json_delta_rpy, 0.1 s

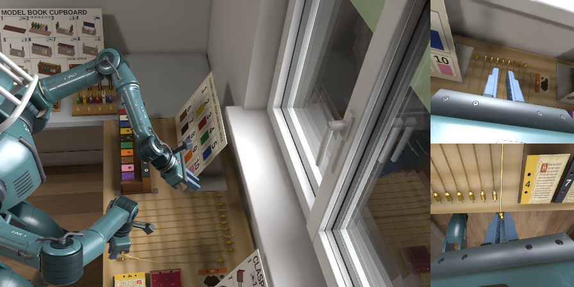R 368 -118 70, -21 -4 -98, 35 -93 -4, 10. L 600 64 200, 65 10 -75, 16 -99 0, 17. Base. Camera 576 -943 1349, 5 72 -69, 100 1 8

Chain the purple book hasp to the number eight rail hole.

{"right": {"position": {"x": -7.4, "y": 2.6, "z": 8.0}, "rotation": {"roll": 1.9, "pitch": -5.9, "yaw": 2.0}, "grip": 0.00}, "left": {"position": {"x": 1.7, "y": -24.3, "z": -11.8}, "rotation": {"roll": 0.1, "pitch": -1.4, "yaw": -0.7}}}
